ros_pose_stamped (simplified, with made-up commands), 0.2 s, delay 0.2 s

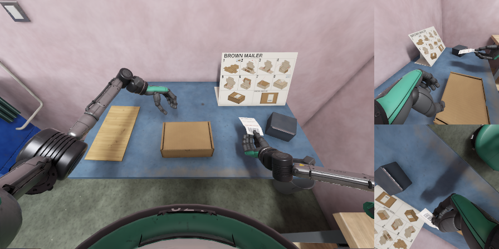R 427 -283 969, 100 -1 -5, -5 1 -100, 0, tips 15 43 124, 20 54 125, 4 52 126, -13 48 122, -27 50 109. L 543 78 1000, -36 -38 -85, -66 75 -6, 36, tips 15 -21 124, 21 -73 126, 4 -72 125, -13 -73 122, -28 -75 109. Base. Head 0 52. Camera 77 -1 1484, 61 0 -79, 0 -100 0
right_pose: {position: {x: 0.4268, y: -0.2834, z: 0.9695}, orientation: {x: -0.508, y: 0.516, z: -0.489, w: 0.486}}
right_gripper: {position: 0.0000}
right_thumb: {thumb_x: 0.0155, thumb_y: 0.0428, thumb_z: 0.1239}
right_index: {index_x: 0.0204, index_y: 0.0538, index_z: 0.1254}
right_middle: {middle_x: 0.0043, middle_y: 0.0524, middle_z: 0.1255}
right_ring: {ring_x: -0.0128, ring_y: 0.0481, ring_z: 0.1219}
right_little: {little_x: -0.0271, little_y: 0.0501, little_z: 0.1093}
left_pose: {position: {x: 0.5432, y: 0.0782, z: 0.9995}, orientation: {x: 0.333, y: -0.903, z: 0.121, w: 0.242}}
left_gripper: {position: 0.0362}
left_thumb: {thumb_x: 0.0151, thumb_y: -0.0213, thumb_z: 0.1244}
left_index: {index_x: 0.0208, index_y: -0.0727, index_z: 0.1256}
left_middle: {middle_x: 0.0044, middle_y: -0.0725, middle_z: 0.1252}
left_ring: {ring_x: -0.0128, ring_y: -0.0728, ring_z: 0.1220}
left_little: {little_x: -0.0276, little_y: -0.0751, little_z: 0.1091}
base: {forward: 0.0000, left: 0.0000, turn_left: 0.000}
head: {pan: 0.000, tilt: 0.906}

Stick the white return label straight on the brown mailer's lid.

right_pose: {position: {x: 0.4184, y: -0.1841, z: 0.9700}, orientation: {x: -0.523, y: 0.516, z: -0.474, w: 0.485}}
right_gripper: {position: 0.0003}
right_thumb: {thumb_x: 0.0173, thumb_y: 0.0580, thumb_z: 0.1179}
right_index: {index_x: 0.0200, index_y: 0.0446, index_z: 0.1220}
right_middle: {middle_x: 0.0043, middle_y: 0.0468, middle_z: 0.1227}
right_ring: {ring_x: -0.0128, ring_y: 0.0480, ring_z: 0.1219}
right_little: {little_x: -0.0271, little_y: 0.0507, little_z: 0.1093}
left_pose: {position: {x: 0.5166, y: 0.1053, z: 0.9920}, orientation: {x: 0.175, y: -0.979, z: 0.043, w: 0.096}}
left_gripper: {position: 0.0364}
left_thumb: {thumb_x: 0.0151, thumb_y: -0.0208, thumb_z: 0.1248}
left_index: {index_x: 0.0208, index_y: -0.0724, index_z: 0.1251}
left_middle: {middle_x: 0.0044, middle_y: -0.0724, middle_z: 0.1252}
left_ring: {ring_x: -0.0128, ring_y: -0.0727, ring_z: 0.1220}
left_little: {little_x: -0.0276, little_y: -0.0750, little_z: 0.1091}
base: {forward: -0.0001, left: 0.0000, turn_left: 0.000}
